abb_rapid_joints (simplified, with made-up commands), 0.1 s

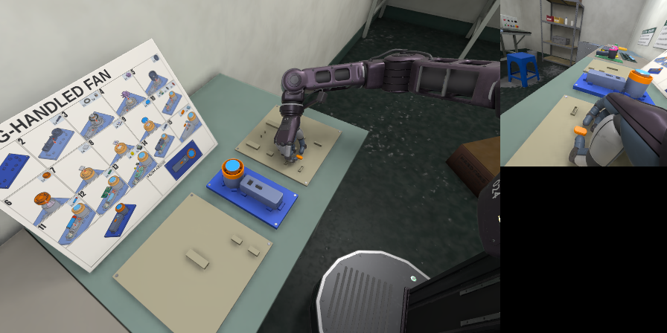R joints 58 41 -66 71 116 -81 -49, 460 -137 -2, -48 15 -87, 22 98 5, 9, tips 15 24 90, 14 55 92, 6 37 62, -8 34 55, -18 33 50. Torso joints 599. Base. Camera 380 333 561, 27 -55 -79, -91 -42 -2
MoveAbsJ [58.2,41.2,-66.2,70.5,116.2,-81.4,-49.0], v10, fine, tool0;
g_MoveTo 9.4;
Set_thumb [14.9,23.8,89.8];
Set_index [14.5,54.9,91.6];
Set_middle [5.6,36.8,62.3];
Set_ring [-8.2,34.0,55.3];
Set_little [-17.9,32.8,50.1];
Set_torso [598.5];
Set_base [0.0,0.0,0.0];

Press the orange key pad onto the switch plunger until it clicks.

MoveAbsJ [58.0,41.2,-66.2,70.5,116.0,-81.3,-49.2], v10, fine, tool0;
g_MoveTo 9.7;
Set_thumb [14.7,23.5,90.0];
Set_index [14.3,55.0,91.6];
Set_middle [5.6,36.8,62.4];
Set_ring [-8.2,34.2,55.0];
Set_little [-17.6,32.7,49.8];
